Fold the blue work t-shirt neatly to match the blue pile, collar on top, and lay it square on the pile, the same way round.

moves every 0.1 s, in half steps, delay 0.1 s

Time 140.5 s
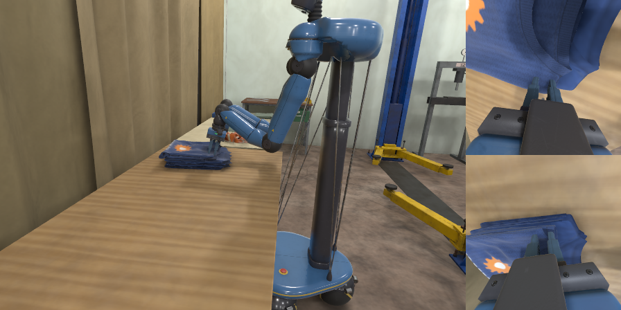C517 R481614687477597501597523498020e567588677 L478615629477597500597523498020e551586585

hold
hold
hold
R500502500499502498500 L502504499
R502506499 L502508499
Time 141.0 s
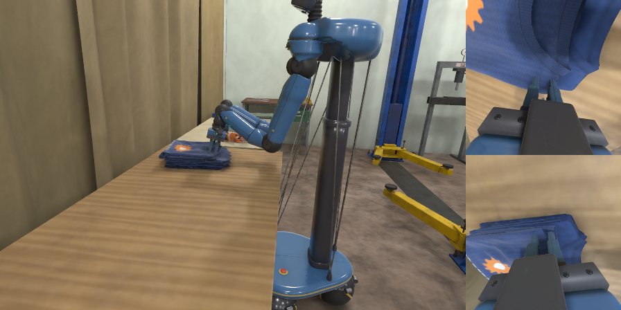C517 R481615687477597500597523498020e567588677 L478615629477597500597523498020e551586585

R502510499 L502510499
R502512499 L502510499
R502510499502500499500 L502510499
R500508500 L503508501
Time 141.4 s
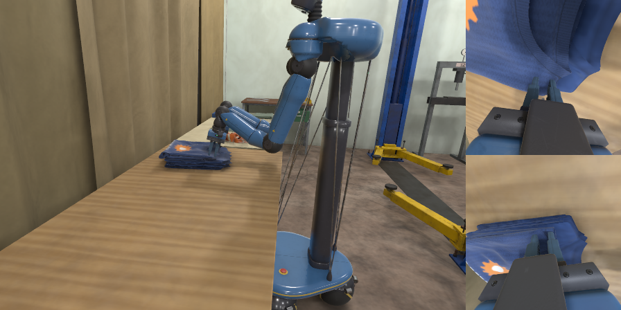C517 R481617687478597501597522497020e568588677 L478617628477597500597523498020e552586584

R500504500
hold
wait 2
R500500500 L499502498
R500502500 L499504498
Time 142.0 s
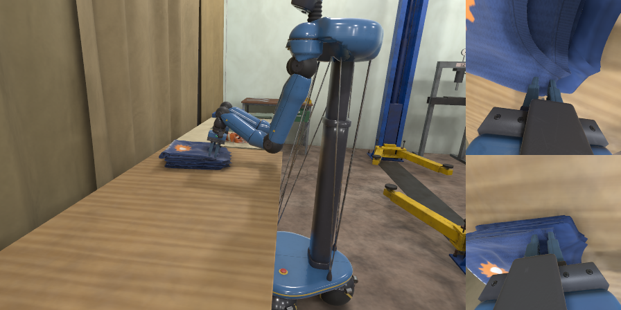C517 R481618687478598501597522497020e568588676 L478618629477597500597523498020e552586584

L500504500
R500502500 L500504500
L498504501
hold
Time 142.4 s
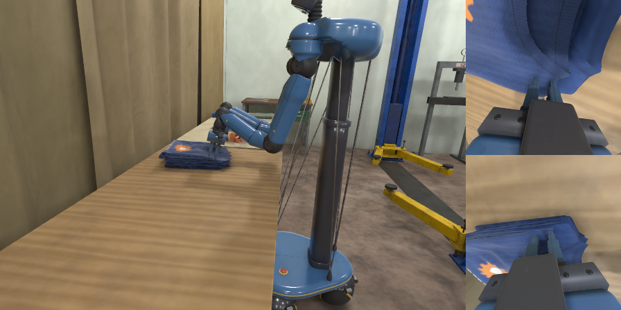C517 R481618687478598501597522497020e568588676 L478619629477597500597523498020e552586584

R498502501 L500504500
R498504501
L498504501
hold
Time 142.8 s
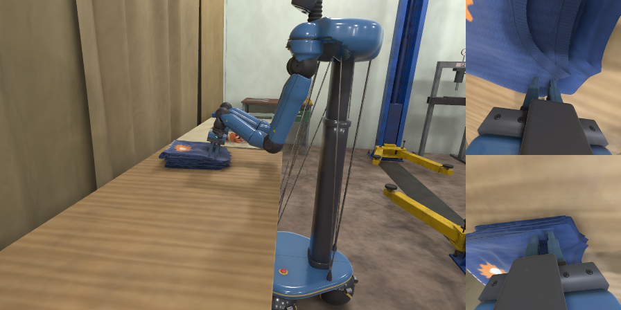C517 R481619687478598501597522497020e568588676 L478619629478597500597522498020e552586584

R498502501 L499506498
R498504501
hold
L498504501500500500500
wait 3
R500504500 L500506500
R503504501 L502506499
